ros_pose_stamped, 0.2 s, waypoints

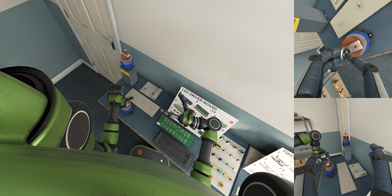R 417 -12 398, 53 85 0, 85 -53 0, 126, tips 0 -75 146, 12 74 147, -12 74 147. L 420 333 187, 42 26 -87, -73 -46 -49, 7, tips 0 13 144, 12 -13 146, -12 -10 145. Camera 92 21 1025, 43 15 -89, 33 -94 0
right_pose: {position: {x: 0.4174, y: -0.0122, z: 0.3978}, orientation: {x: -0.618, y: -0.343, z: -0.619, w: 0.343}}
right_gripper: {position: 0.1261}
right_thumb: {thumb_x: 0.0000, thumb_y: -0.0749, thumb_z: 0.1456}
right_index: {index_x: 0.0115, index_y: 0.0737, index_z: 0.1467}
right_middle: {middle_x: -0.0115, middle_y: 0.0737, middle_z: 0.1467}
left_pose: {position: {x: 0.4199, y: 0.3332, z: 0.1870}, orientation: {x: -0.846, y: 0.467, z: -0.127, w: 0.222}}
left_gripper: {position: 0.0071}
left_thumb: {thumb_x: 0.0000, thumb_y: 0.0128, thumb_z: 0.1442}
left_index: {index_x: 0.0115, index_y: -0.0125, index_z: 0.1460}
left_middle: {middle_x: -0.0115, middle_y: -0.0101, middle_z: 0.1450}

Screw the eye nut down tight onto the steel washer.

right_pose: {position: {x: 0.4177, y: -0.0121, z: 0.3977}, orientation: {x: -0.618, y: -0.343, z: -0.619, w: 0.343}}
right_thumb: {thumb_x: 0.0000, thumb_y: -0.0748, thumb_z: 0.1456}
right_index: {index_x: 0.0115, index_y: 0.0736, index_z: 0.1468}
right_middle: {middle_x: -0.0115, middle_y: 0.0736, middle_z: 0.1468}
left_pose: {position: {x: 0.4216, y: 0.3356, z: 0.1874}, orientation: {x: -0.664, y: 0.705, z: -0.182, w: 0.172}}
left_gripper: {position: 0.0086}
left_thumb: {thumb_x: 0.0000, thumb_y: 0.0138, thumb_z: 0.1452}
left_index: {index_x: 0.0115, index_y: -0.0121, index_z: 0.1467}
left_middle: {middle_x: -0.0115, middle_y: -0.0115, middle_z: 0.1455}
